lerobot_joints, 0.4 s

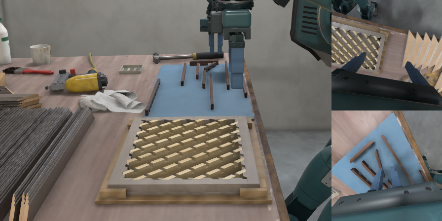R joints 81 89 -89 68 -87 82 91, 346 -666 86, 0 0 -100, -92 38 0, 20. L joints 2 96 21 114 106 -108 27, 328 420 266, 0 -1 -100, 1 100 -1, 110. Torso joints 364. Base. Camera 380 1418 516, 8 -95 -30, -100 -7 -4
{"right_j1.pos": 81.0, "right_j2.pos": 88.9, "right_j3.pos": -89.2, "right_j4.pos": 67.7, "right_j5.pos": -86.9, "right_j6.pos": 82.2, "right_j7.pos": 91.1, "right_grip.pos": 18, "left_j1.pos": 1.8, "left_j2.pos": 96.0, "left_j3.pos": 21.0, "left_j4.pos": 114.3, "left_j5.pos": 105.8, "left_j6.pos": -107.6, "left_j7.pos": 27.4, "left_grip.pos": 100, "t1.pos": 364.3, "forward.pos": 0.0, "left.pos": 0.0, "turn_left.pos": 0.0}

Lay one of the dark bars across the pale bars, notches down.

{"right_j1.pos": 79.8, "right_j2.pos": 88.6, "right_j3.pos": -89.9, "right_j4.pos": 67.6, "right_j5.pos": -86.4, "right_j6.pos": 80.3, "right_j7.pos": 91.0, "right_grip.pos": 18, "left_j1.pos": 1.8, "left_j2.pos": 96.0, "left_j3.pos": 21.0, "left_j4.pos": 114.3, "left_j5.pos": 105.8, "left_j6.pos": -107.6, "left_j7.pos": 27.4, "left_grip.pos": 100, "t1.pos": 364.3, "forward.pos": 0.0, "left.pos": 0.2, "turn_left.pos": 0.0}
